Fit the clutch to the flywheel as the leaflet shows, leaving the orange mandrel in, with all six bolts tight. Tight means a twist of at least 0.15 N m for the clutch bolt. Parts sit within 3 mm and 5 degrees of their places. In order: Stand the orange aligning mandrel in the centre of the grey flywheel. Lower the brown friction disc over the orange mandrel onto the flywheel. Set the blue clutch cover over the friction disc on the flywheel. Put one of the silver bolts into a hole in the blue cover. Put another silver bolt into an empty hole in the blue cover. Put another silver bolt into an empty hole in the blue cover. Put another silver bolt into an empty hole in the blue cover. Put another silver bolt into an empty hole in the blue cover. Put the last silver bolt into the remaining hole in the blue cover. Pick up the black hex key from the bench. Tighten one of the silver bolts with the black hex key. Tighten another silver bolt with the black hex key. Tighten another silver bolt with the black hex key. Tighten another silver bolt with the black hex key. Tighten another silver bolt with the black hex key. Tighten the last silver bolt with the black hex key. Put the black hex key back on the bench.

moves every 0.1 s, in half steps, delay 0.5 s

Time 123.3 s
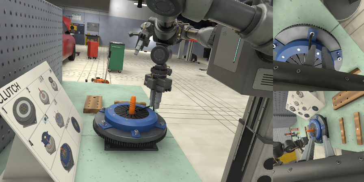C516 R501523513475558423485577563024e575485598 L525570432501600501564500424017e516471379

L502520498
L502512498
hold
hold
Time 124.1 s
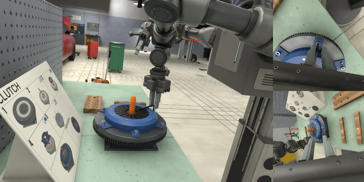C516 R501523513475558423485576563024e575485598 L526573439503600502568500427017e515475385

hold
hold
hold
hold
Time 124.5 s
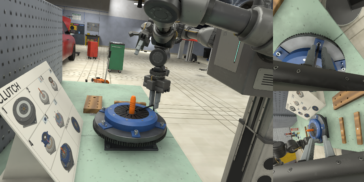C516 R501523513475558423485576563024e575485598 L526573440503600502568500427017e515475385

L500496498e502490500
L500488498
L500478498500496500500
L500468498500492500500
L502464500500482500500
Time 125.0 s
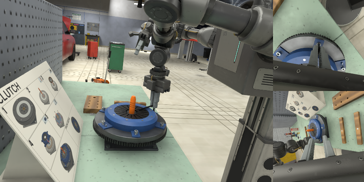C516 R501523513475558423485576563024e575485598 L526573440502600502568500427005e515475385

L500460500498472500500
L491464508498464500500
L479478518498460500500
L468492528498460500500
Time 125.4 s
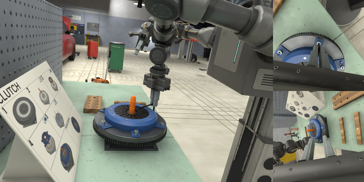C516 R501523513475558423485577563024e575485598 L525571440503600503569500428005e516472385

L464498535498460500500
L462500535498460500500
L459500532498460500500
L458500524498460502500
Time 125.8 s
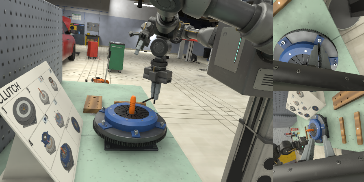C516 R501523513475558423485576563024e575485598 L525563441502600502582500443005e517467384

L454498516498460502500
L453500510500460502500
L448500505500460502500
L449500501498460502500
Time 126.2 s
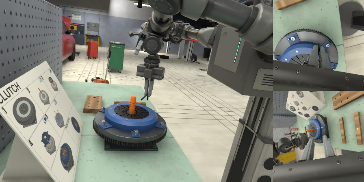C516 R501523513475558423485576563024e575485598 L517563447502600501595499468005e517469390

L449498499498462500500
L460508501498470500500
L472522501500480502500
L487528498500490502500
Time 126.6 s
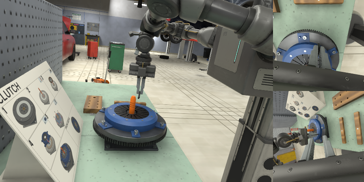C516 R501523513475558423485576563024e575485598 L508563451501600501600499496005e517471394

L496518499
L500508498500498500500
hold
hold
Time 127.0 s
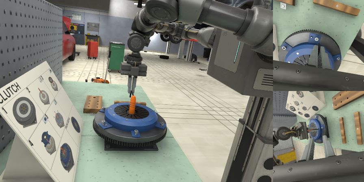C516 R501523513475558423485576563024e575485598 L499564451501600500598500520005e517473396

hold
L500506502500502500500
L498514502
L500516502500502500500
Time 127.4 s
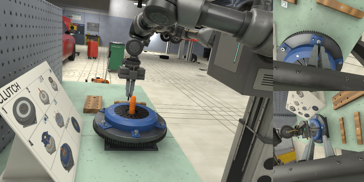C516 R501523513475558423485576563024e575485598 L498567450500600500597500523005e516476397

L500512500
L502510500
L500508500
L500508500
L500508500
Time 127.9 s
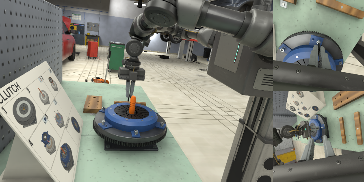C516 R501523513475558423485576563024e575485598 L497569451500600500597500523005e516477397

hold
L500502500
hold
hold
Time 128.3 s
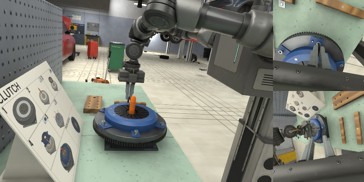C516 R501523513475558423485576563024e575485598 L497571451500600500597500522005e516479397

L502500500500500500510
L502500500500500500507
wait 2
L497500507
L494498521
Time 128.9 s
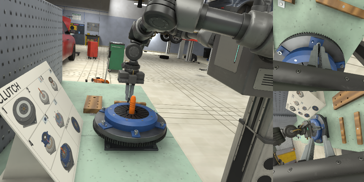C516 R501523513475558423485576563024e575485598 L497572451500600500598500522005e516479398

L491496538
L490496546
L493496538
L497498519
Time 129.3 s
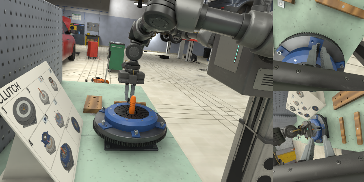C516 R501523513475558423485576563024e575485598 L498572451500600500598500522012e516479398

L499498504
hold
L500500498
hold
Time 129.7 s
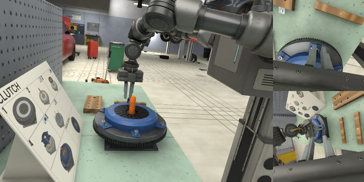C516 R501523513475558423485576563024e575485598 L496572457500600500597500522012e517480405

hold
L528502499514500500488
L555502492526500497500
L561500469518500489500
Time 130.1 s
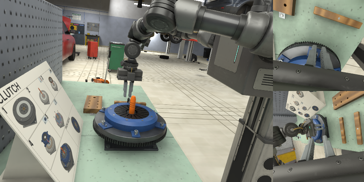C516 R501523513475558423485576563024e575485598 L495571460500600500598500522012e518480407

L545498445500502480500
L518500442487504482500
L497502452483504487500
L485500462483506495500
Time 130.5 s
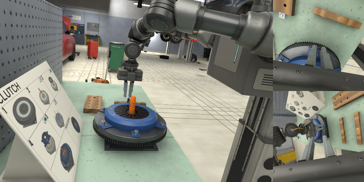C516 R501523514475558423485577562024e575485598 L497572460500600502598500522012e517480405

L480500469486506499500
L473500472485506505500
L462500478485506509500
L450498493486506515500
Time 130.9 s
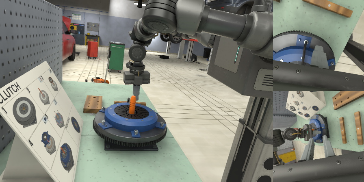C516 R501523513475559423485576563024e575485598 L506572451509599507597489521000e515481392

L444500506489506518500
L449500523496506521500
L458500538504506524500
L477500551512506520500e505496517
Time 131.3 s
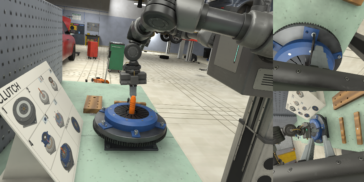C516 R501523513475558423485576563024e575485598 L502572445511599496598490518000e515479395

L494502556517504515500e503494506
L514502554520506509500e496502491
L527502548521506502500e494504477
L521500529516504499500e494504477
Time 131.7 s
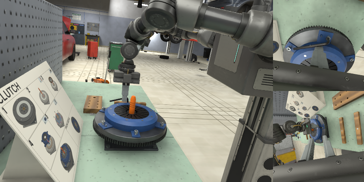C516 R501523514475558423485576563024e575485598 L492572446500599488599502515000e517478403

L510502510
hold
hold
hold
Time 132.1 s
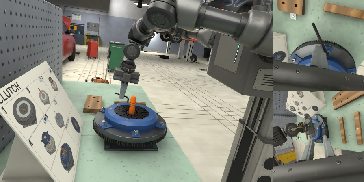C516 R501523513475558423485576563024e575485598 L490572456488599498599512512000e518478405

L517500505505502495500
L538498507510504490500
L555498498511506484500
L562498481506506479500
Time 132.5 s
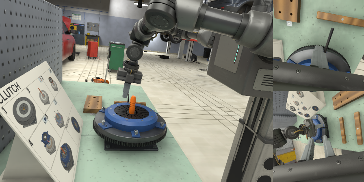C516 R501523513475558423485576563024e575485598 L492572460489599505599511511000e517478403

L554498450495506472500
L537498422483506475500
L493498414473506485500
L450498426467506500500
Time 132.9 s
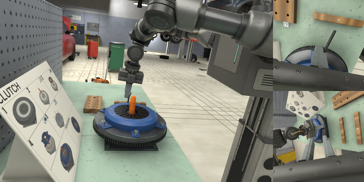C516 R501523514475558423485577563024e575485598 L496572461492599509599507510000e517479400

L419498466474506515500
L408500508485506527500
L429502555500506533500
L462502584515506528500
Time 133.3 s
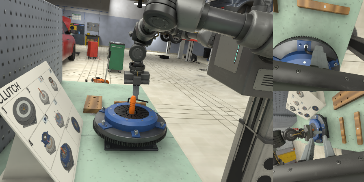C516 R501523513475558423485576563024e575485598 L506572452508599507599491506000e515479393

L512502591527506515500
L554500574533506500500
L585500532525506483500
L591498486515506473500
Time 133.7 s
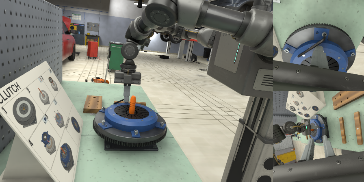C516 R501523513475558423485576563024e575485598 L493572444502599490600499503000e517476401

L569498441499506470500
L533496413483506473500
L482498412471506487500
L441500431468506502500
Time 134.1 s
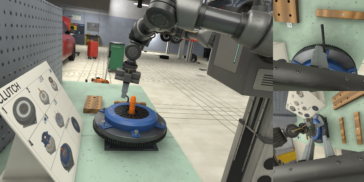C516 R501523514475558423485577563024e575485598 L493572460490599504600510500000e518478404

L414500473475506519500
L410498518487506529500
L436500560504506532500
L473502586519506525500
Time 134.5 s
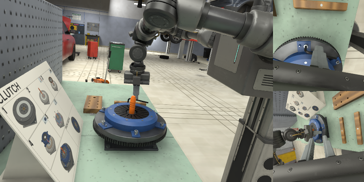C516 R501523513475558423485576563024e575485598 L506572451509599506600492496000e515478393

L523502585528506511500
L563502568532506496500
L587500523525506481500e486500442
L590498478513506471500e486498435
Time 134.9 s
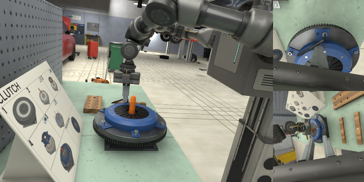C516 R501523513475558423485576563024e575485598 L492572445500599489600499493000e518476403

L561496434495506470500e491494449
L525496410479506475500
L474498411470506489500
L435500434468506504500
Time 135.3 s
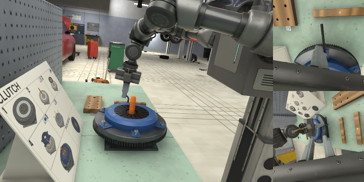C516 R501523513475558423485577563024e575485598 L494572460491599505599510490000e518477404

L414500483477506520500
L412500528489506530500
L439500568508506531500
L479500589521506525500
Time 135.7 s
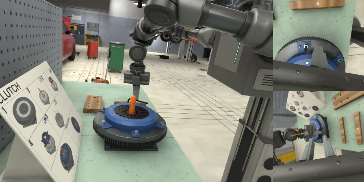C516 R501523513475558423485576563024e575485598 L506572451509599505599492486000e516476394

L531502584530506509500
L570500561531506492500
L590500514522506478500
L586498468509506470500
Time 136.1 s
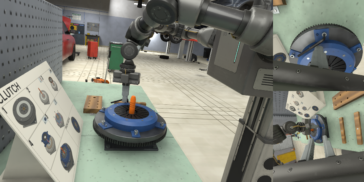C516 R501523513475558423485576563024e575485598 L491572445499599489599499483000e518474404

L554498427491506471500
L518496409480506479500
L485498428482504499500
L465502451489500518500
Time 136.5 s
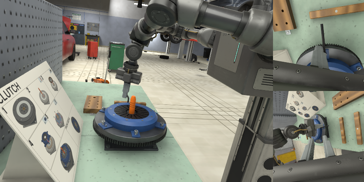C516 R501523513475558423485577563024e575485598 L495572461492599506598510480000e518476403

L459502477497500519500
L461500487
L464500490
L466500492498498502500
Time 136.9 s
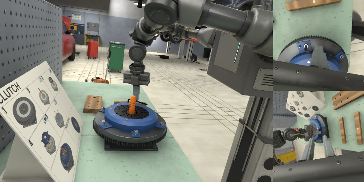C516 R501523513475558423485576563024e575485598 L506572450509599505597493476000e516475394

L472500491
hold
L480500491
hold
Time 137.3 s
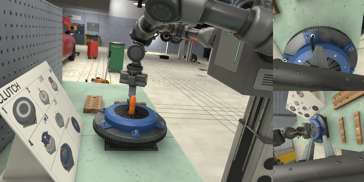C516 R502523514475558423485577563024e576485598 L500572445501600501597499476000e516474392

hold
L506494489499498504517
L527490489
L526480499501496504500
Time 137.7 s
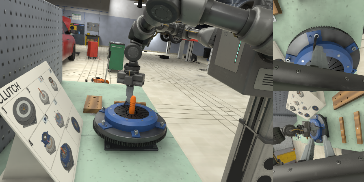C516 R502523514475558423485577563024e576485598 L498572445502600501597498476000e516474393

L511476514504496501500
L487484531506494499500
L471500540504494499500
L471514532502496500500
